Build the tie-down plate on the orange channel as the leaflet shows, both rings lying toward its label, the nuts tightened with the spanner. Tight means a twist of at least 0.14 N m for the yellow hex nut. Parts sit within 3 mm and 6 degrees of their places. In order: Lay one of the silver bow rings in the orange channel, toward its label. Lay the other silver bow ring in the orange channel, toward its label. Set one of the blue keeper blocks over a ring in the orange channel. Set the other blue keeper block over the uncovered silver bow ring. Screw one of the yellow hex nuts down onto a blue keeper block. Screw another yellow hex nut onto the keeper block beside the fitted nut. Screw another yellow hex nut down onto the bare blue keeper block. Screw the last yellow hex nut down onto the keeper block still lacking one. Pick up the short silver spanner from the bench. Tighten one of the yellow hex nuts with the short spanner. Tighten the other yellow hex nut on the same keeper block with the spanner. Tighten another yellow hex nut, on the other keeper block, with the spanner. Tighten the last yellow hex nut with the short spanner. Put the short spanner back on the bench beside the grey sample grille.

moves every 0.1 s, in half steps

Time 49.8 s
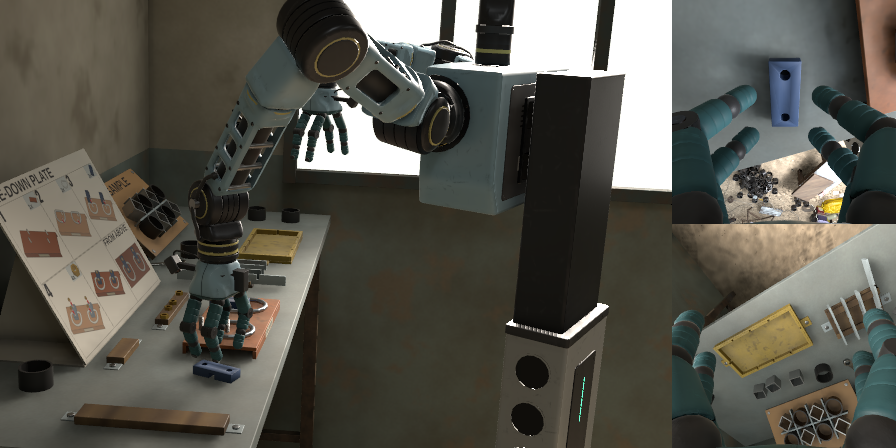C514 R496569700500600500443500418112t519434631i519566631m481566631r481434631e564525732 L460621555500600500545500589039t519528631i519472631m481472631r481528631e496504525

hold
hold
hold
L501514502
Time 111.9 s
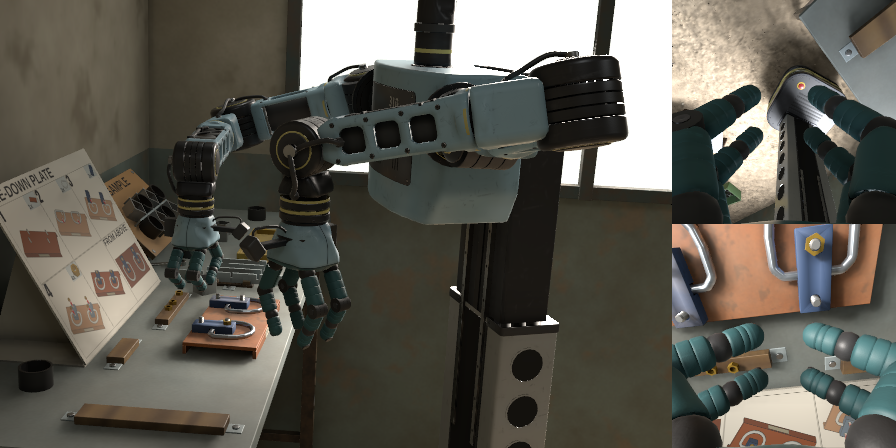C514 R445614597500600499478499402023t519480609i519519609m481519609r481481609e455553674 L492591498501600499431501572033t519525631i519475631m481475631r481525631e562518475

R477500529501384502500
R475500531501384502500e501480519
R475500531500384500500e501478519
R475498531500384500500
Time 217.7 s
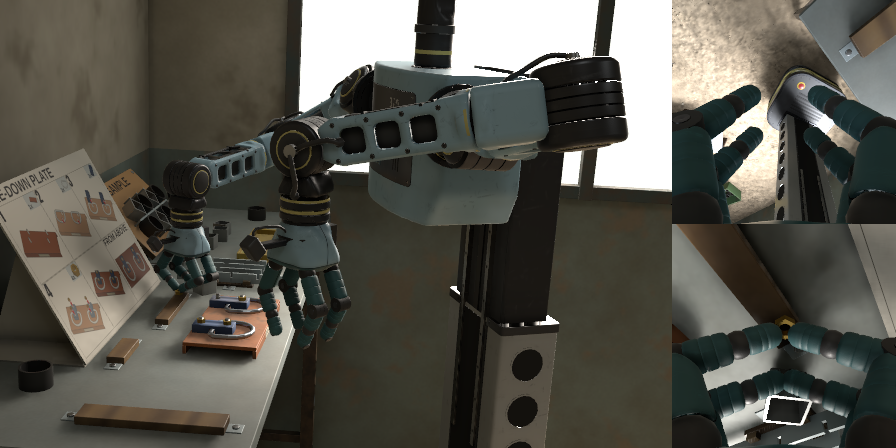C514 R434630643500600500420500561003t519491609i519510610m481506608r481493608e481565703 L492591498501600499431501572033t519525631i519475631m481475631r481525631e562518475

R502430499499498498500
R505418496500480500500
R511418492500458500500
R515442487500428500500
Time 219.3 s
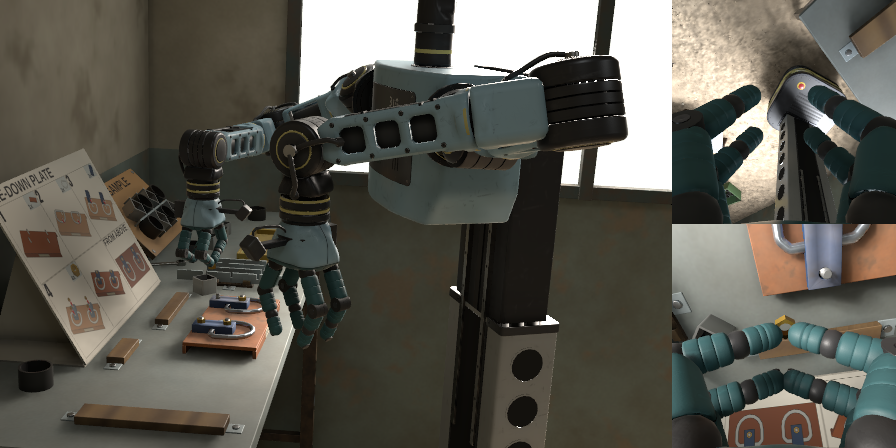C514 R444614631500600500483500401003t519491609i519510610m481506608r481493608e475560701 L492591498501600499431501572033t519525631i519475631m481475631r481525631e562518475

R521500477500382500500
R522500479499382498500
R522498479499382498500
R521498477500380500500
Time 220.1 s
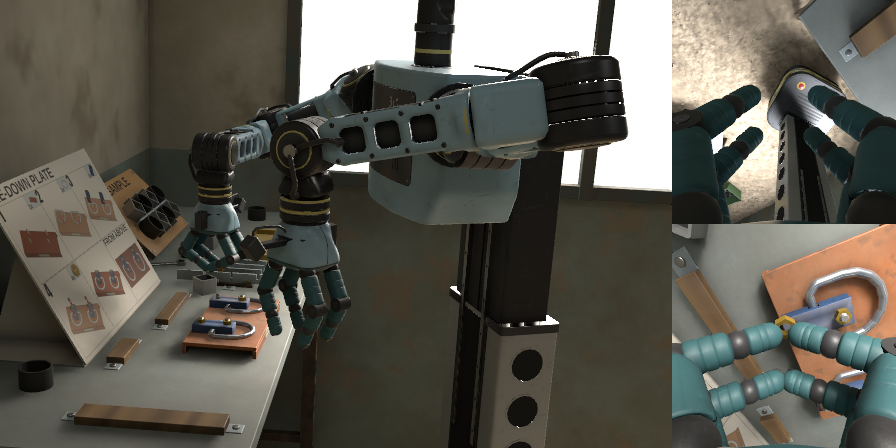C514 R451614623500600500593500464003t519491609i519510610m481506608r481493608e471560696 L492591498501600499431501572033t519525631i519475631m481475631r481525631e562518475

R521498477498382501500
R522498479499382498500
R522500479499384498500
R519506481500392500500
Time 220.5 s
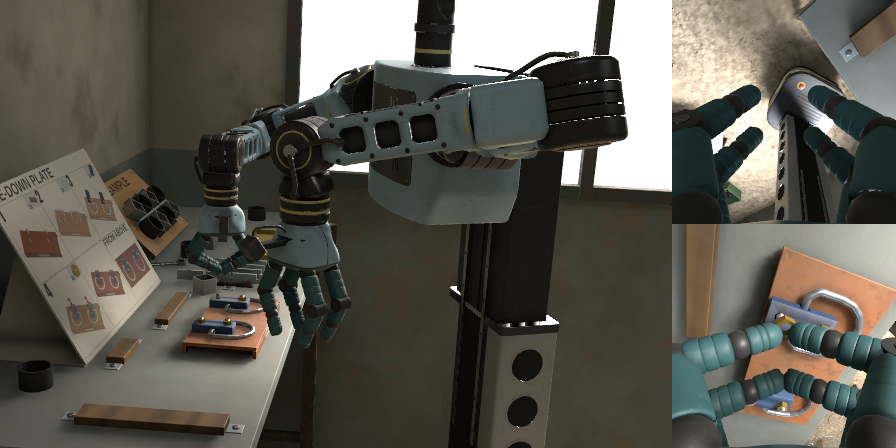C514 R453614619500600500597500523003t519491609i519510610m481506608r481493608e469560694 L492591498501600499431501572033t519525631i519475631m481475631r481525631e562518475

R515514484498406501500
R512526489498436501500
R506536495500466500500
R504530499500486500500
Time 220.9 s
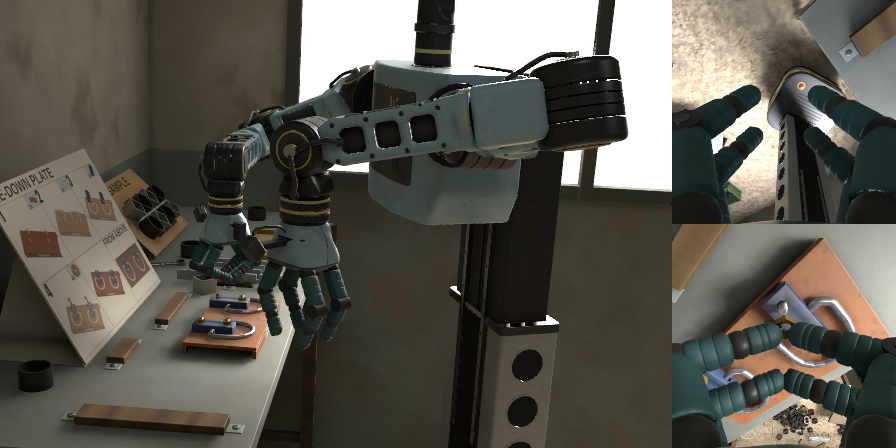C514 R456618616500600500574500568003t519491609i519510610m481506608r481493608e468561692 L492591498501600499431501572033t519525631i519475631m481475631r481525631e562518475

hold
Rt500502499i500493494
hold
R501500502
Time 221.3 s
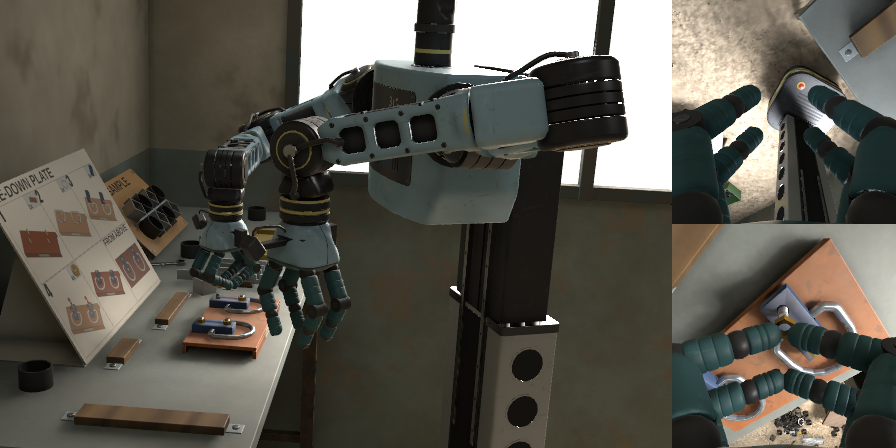C514 R456620616500600500572499569003t519491610i519510609m481506608r481493608e468562692 L492591498501600499431501572033t519525631i519475631m481475631r481525631e562518475

hold
R501504502
R498512501498500501500
R498518501t500504496i500496498
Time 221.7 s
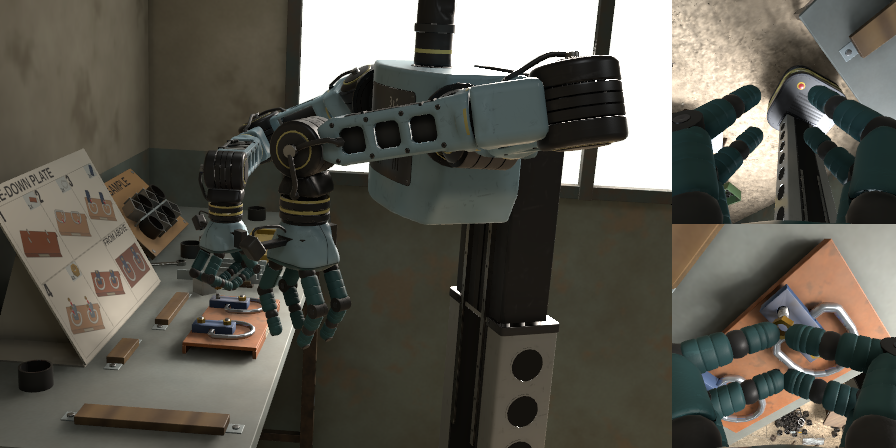C514 R456621616500600500572500569003t519490611i519509607m481506608r481493608e468562692 L492591498501600499431501572033t519525631i519475631m481475631r481525631e562518475

R500518500
R501516502
R501512502
R501510502
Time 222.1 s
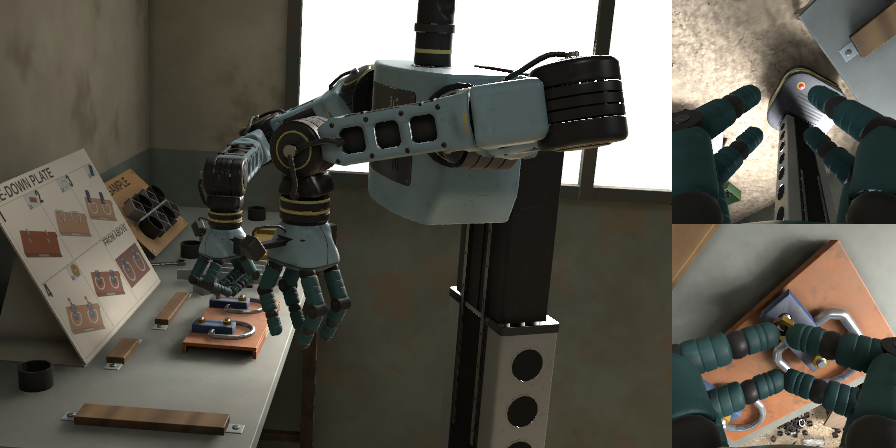C514 R455624616500600500572500569003t519490610i519509608m481506608r481493608e469563692 L492591498501600499431501572033t519525631i519475631m481475631r481525631e562518475

hold
hold
hold
R495502496500550500500t500504497i500493496m500496497r500504497e496502495
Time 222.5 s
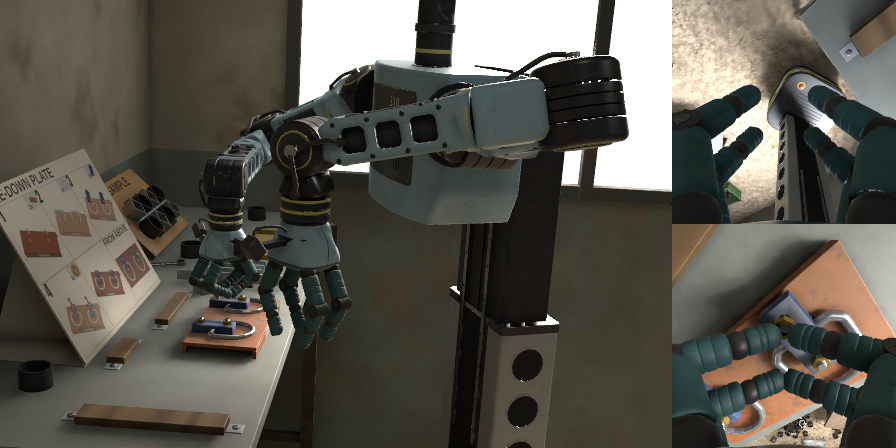C514 R455624616500600500573500568003t519491609i519510608m481506608r481493608e469563692 L492591498501600499431501572033t519525631i519475631m481475631r481525631e562518475

R487500492500598500500
R481500494500638500500
R476500498500650500500t500505498
R475500503500654500500
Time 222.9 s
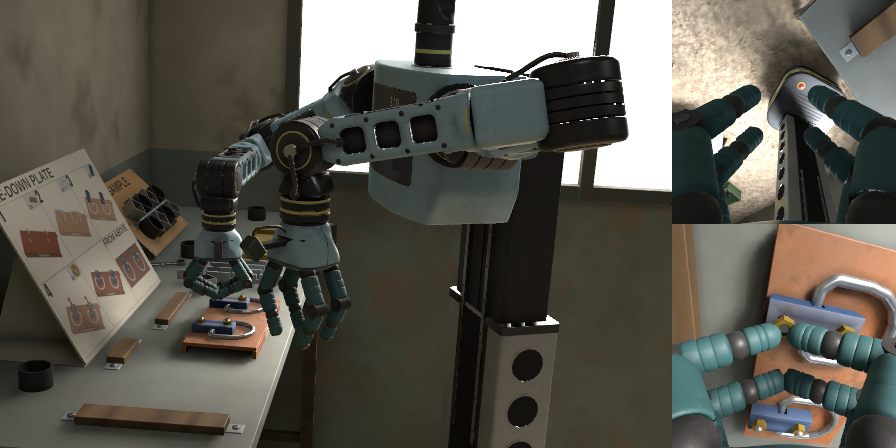C514 R452624615500600500600500501003t519491609i519510609m481506608r481494607e469565690 L492591498501600499431501572033t519525631i519475631m481475631r481525631e562518475

R476500508498654501500
R478502514498654501500
R481502519498654501500
R487502522500654500500
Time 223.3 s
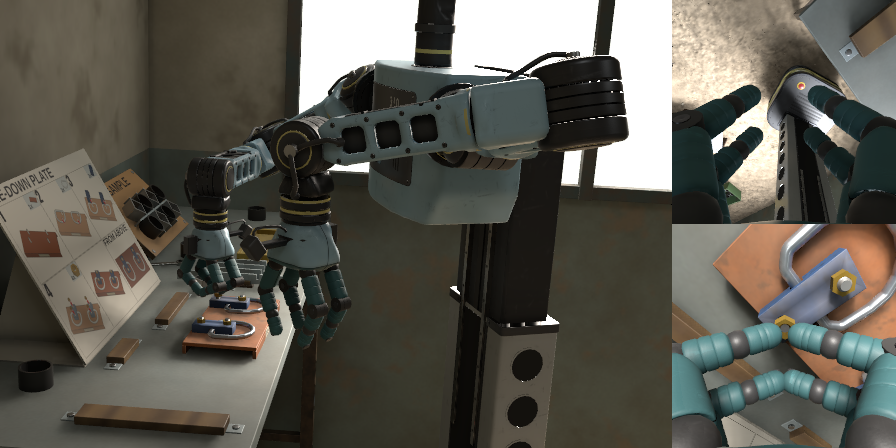C514 R449624617500600500564500423003t519491609i519510609m481506608r481494607e471568690 L492591498501600499431501572033t519525631i519475631m481475631r481525631e562518475

R491502524500656500500
R497502527500656500500
R503502528500654500500
R507502527500654500500
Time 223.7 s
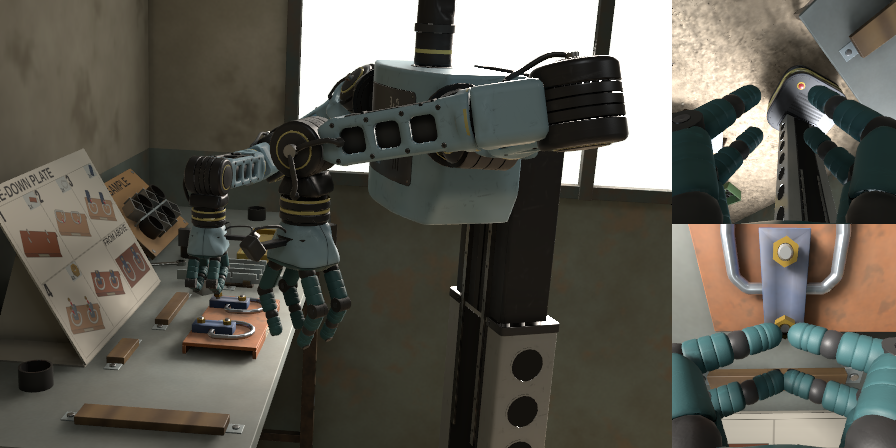C514 R448624621500600500480500402003t519491609i519510609m481506608r481494607e474571692 L492591498501600499431501572033t519525631i519475631m481475631r481525631e562518475

R513502525500654500500
R518502521500654500500e525514514
R520502517500654500500
R524502512500654500500
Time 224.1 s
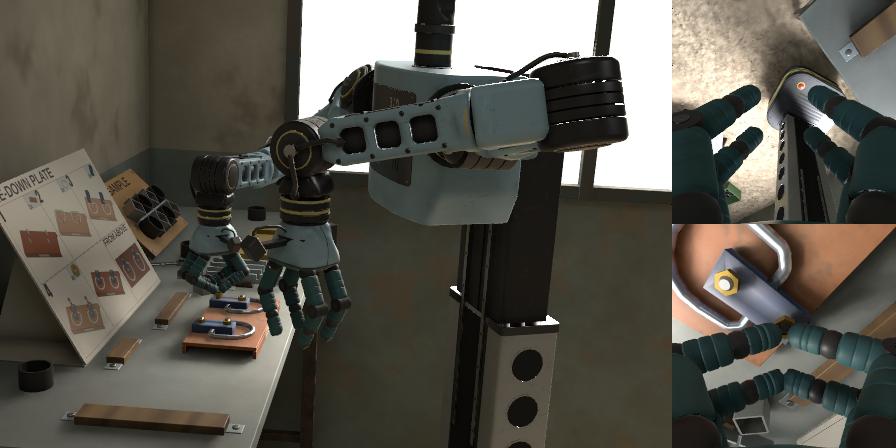C514 R450624624500600499417500444003t519491609i519510609m481506608r481494607e479574695 L492591498501600499431501572033t519525631i519475631m481475631r481525631e562518475

R526502508500654500500
R527502503500654500500t500504497i500492494
R525502497500654500500
R524502492502654499500
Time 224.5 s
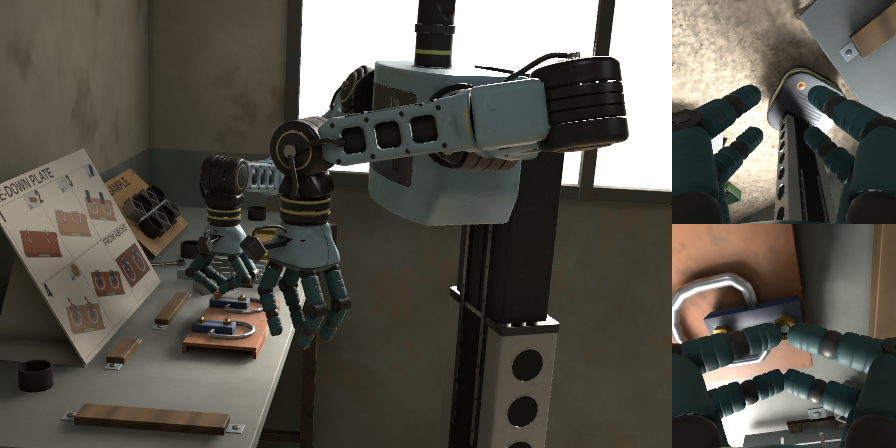C514 R454624624499600499408500540003t519491609i519510609m481506608r481494607e484579695 L492591498501600499431501572033t519525631i519475631m481475631r481525631e562518475

R521502487502646499500
R516502491500606500500
R509502496500558500500
hold
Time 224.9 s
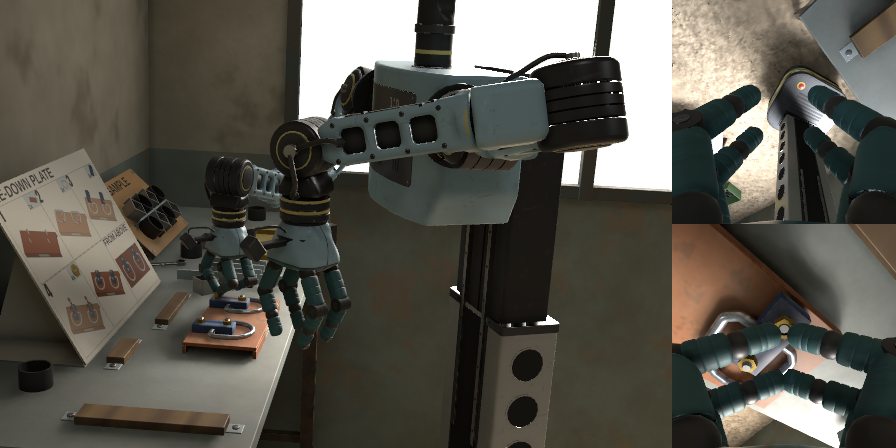C514 R456624622499600500444500583003t519491609i519510609m481506608r481494607e488585691 L492591498501600499431501572033t519525631i519475631m481475631r481525631e562518475

hold
hold
hold
R501500504500490500500t500502499i500496498m500498499r500502499
R499500506500472500500t500500501i500499500m500499500r500499500
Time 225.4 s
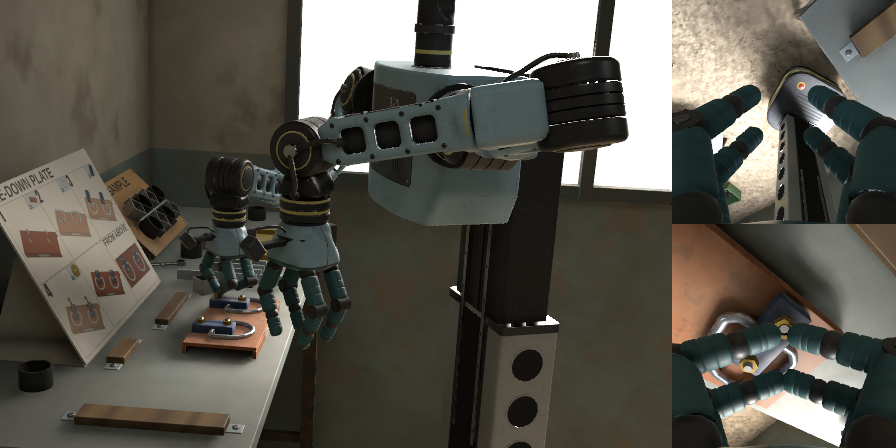C514 R456624622500600500444500583003t519491609i519510609m481506608r481494607e488585691 L492591498501600499431501572033t519525631i519475631m481475631r481525631e562518475

R493500510500432500500t500498500i500502500m500502500r500498500
R488500514500390500500t500495500i500505500m500504500r500496500
R481500514500362500500i500505500m500505500r500496500
R478498511500350500500i500503500m500505500r500496500
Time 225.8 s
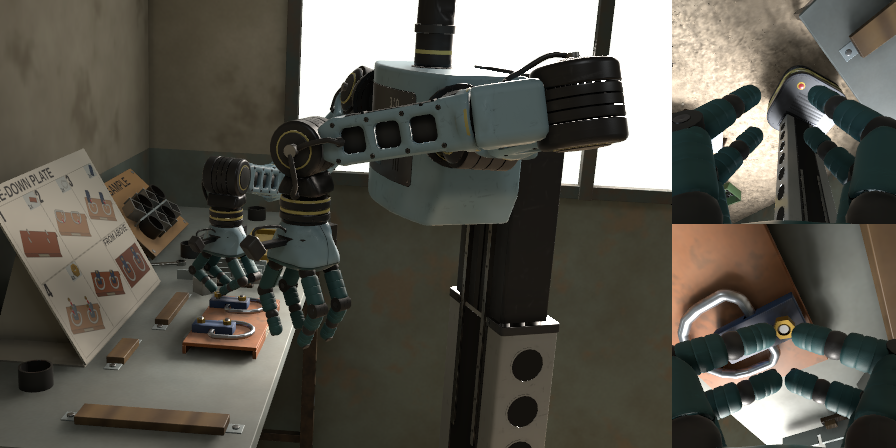C514 R454625624499600500411500545010t519487610i519513609m481509608r481490608e485580694 L492591498501600499431501572033t519525631i519475631m481475631r481525631e562518475

R476498505500346500500m500505501r500496501
R477498499500344500500
R478498494500344500500
R482498489500344500500
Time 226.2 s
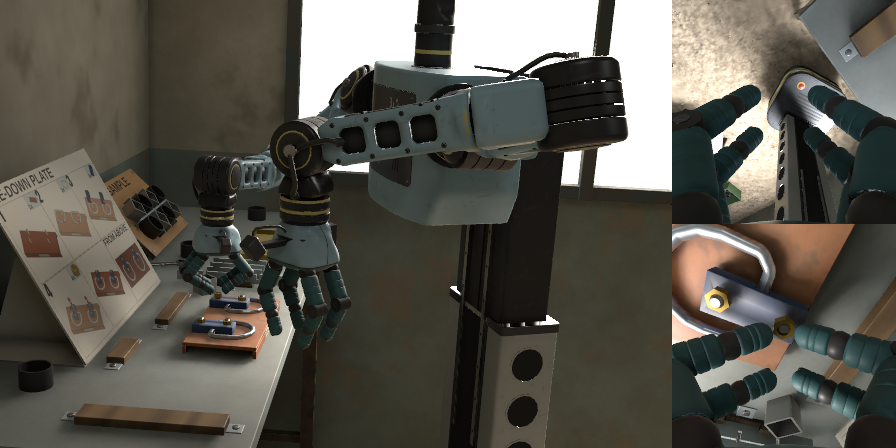C514 R450624624500600500409500459013t519486610i519514609m481513609r481487608e480575695 L492591498501600499431501572033t519525631i519475631m481475631r481525631e562518475

R484500485500344500500r500499501
R487500482500344500500
R493498480500344500500
R498498477500344500500
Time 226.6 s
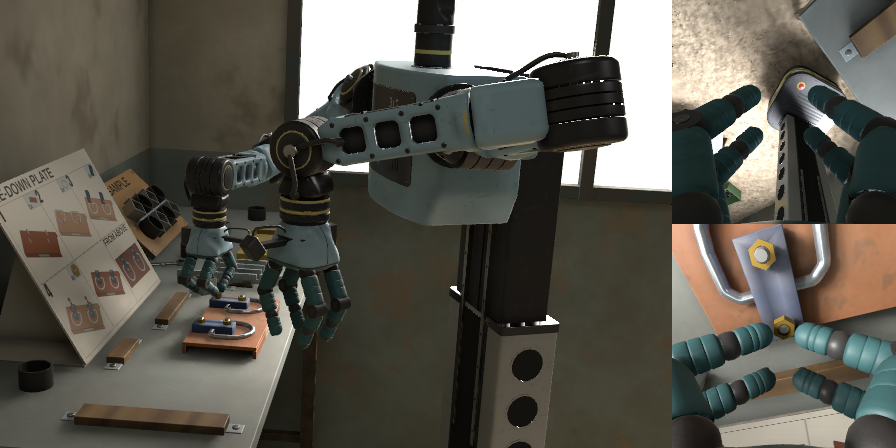C514 R448625621500600500476500403013t519486610i519514609m481514609r481486609e475572693 L492591498501600499431501572033t519525631i519475631m481475631r481525631e562518475

R503498478500346500500
R508500477500346500500
R515498479500344500500
R518498484500344500500e480478493
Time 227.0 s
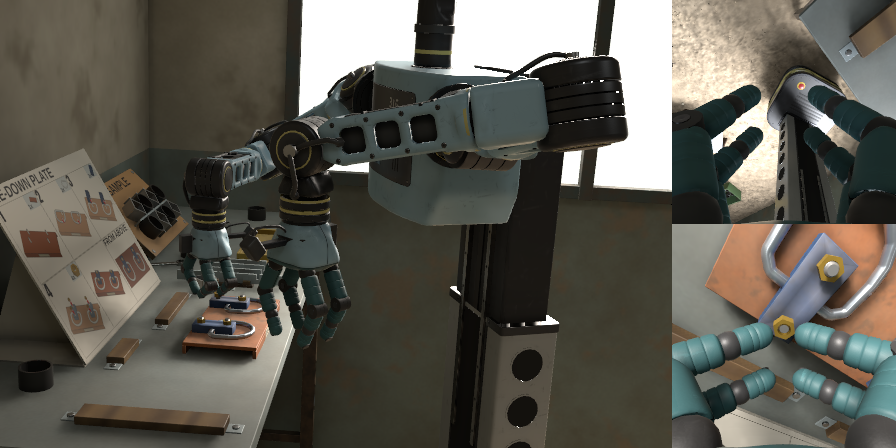C514 R449625617500600500560500420013t519486610i519514609m481514609r481486609e471569690 L492591498501600499431501572033t519525631i519475631m481475631r481525631e562518475

R522498489500344500500
R524500492500344500500
R526500498500344500500
R525500504500354500500
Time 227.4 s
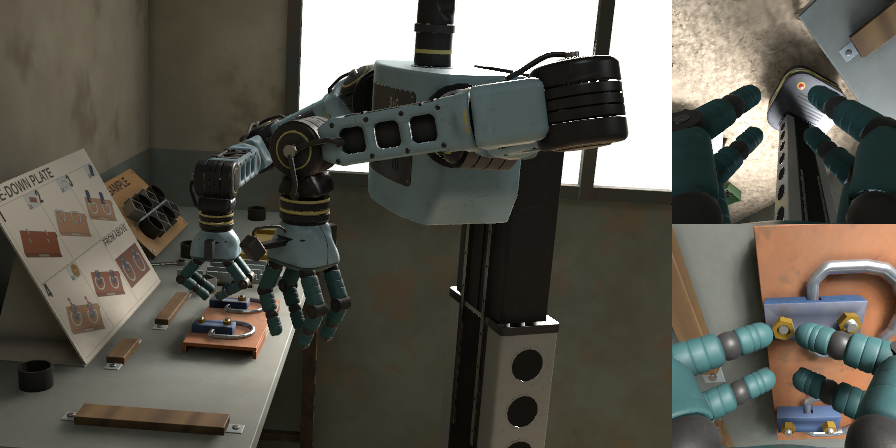C514 R452625615500600500599500487013t519486610i519514609m481514609r481486609e469566690 L492591498501600499431501572033t519525631i519475631m481475631r481525631e562518475

R518500504500394500500
hold
hold
hold
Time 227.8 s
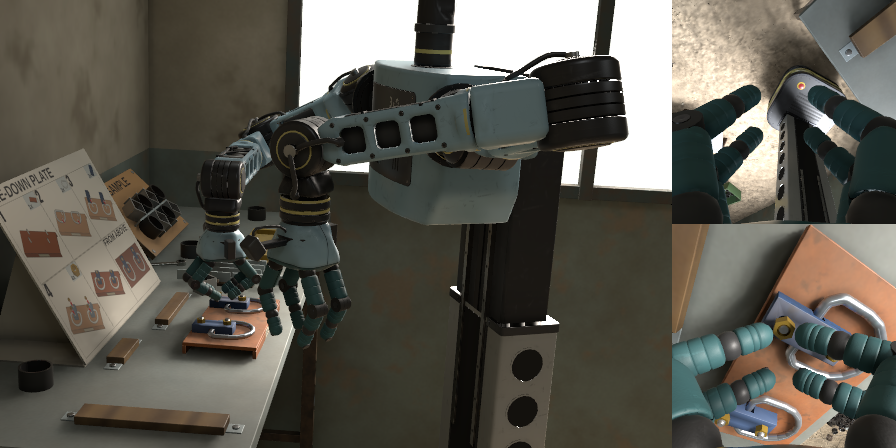C514 R454625616500600500591500543013t519486610i519514609m481514609r481486609e468564691 L492591498501600499431501572033t519525631i519475631m481475631r481525631e562518475

hold
hold
R501500502499510498500t500506499i500495500m500495500r500505500
R500500500499526498500
R492500499499566498500t500505500i500495500m500495500r500505500
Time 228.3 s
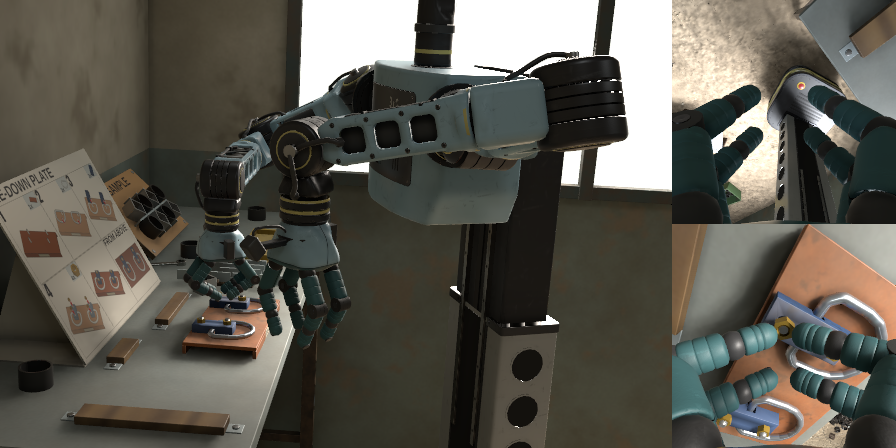C514 R454625616500600500592500538006t519490609i519512609m481511609r481489609e468564691 L492591498501600499431501572033t519525631i519475631m481475631r481525631e562518475

R486500498500608500500t500501500i500495500m500495500r500505500
R481500501500638500500t500499500i500499500m500495500r500505500
R480500507500652500500t500501500m500500499r500501500
R479502513500654500500t500503498i500498498m500499498r500502498
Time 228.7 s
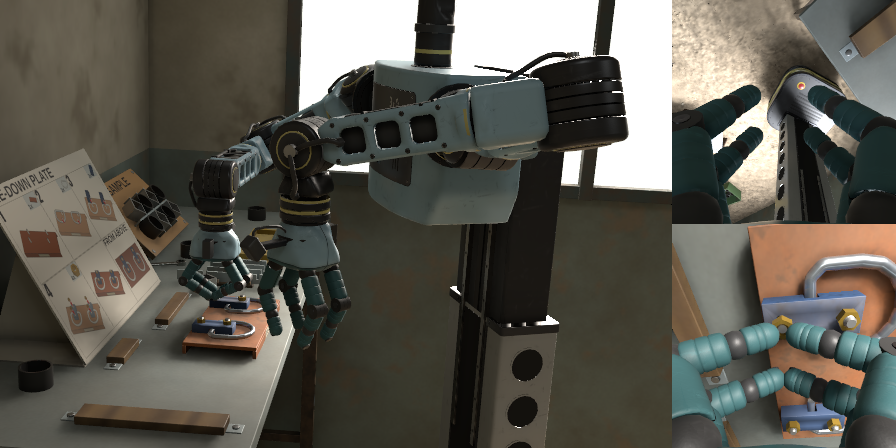C514 R451624615500600500596500471004t519489610i519509609m481507609r481493610e469567690 L492591498501600499431501572033t519525631i519475631m481475631r481525631e562518475

R480502517500656500500t500505497i500495496m500497496r500504496
R485502521500656500500t500505496i500493495m500495496r500505495
R491500524500656500500t500505497
R496500525500656500500
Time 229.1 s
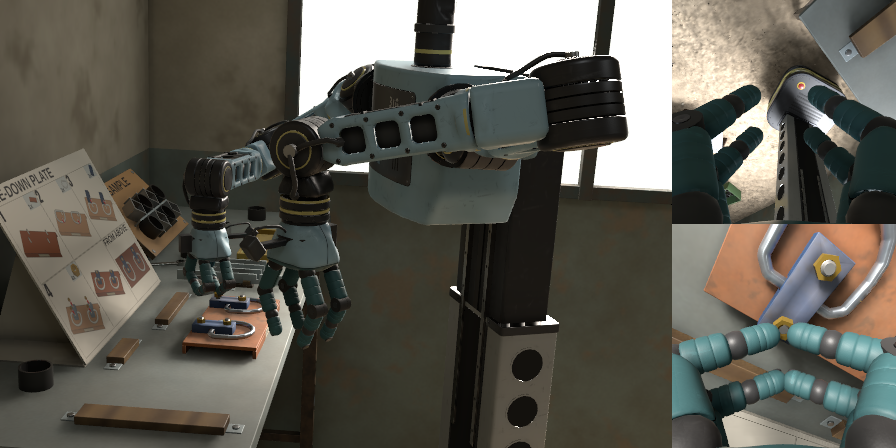C514 R448625618501600499537499407004t519490609i519510609m481506607r481494607e472570691 L492591498501600499431501572033t519525631i519475631m481475631r481525631e562518475

R502500526501656502500e521510515
R506500525501656502500
R511500525500656500500
R515500521500656500500
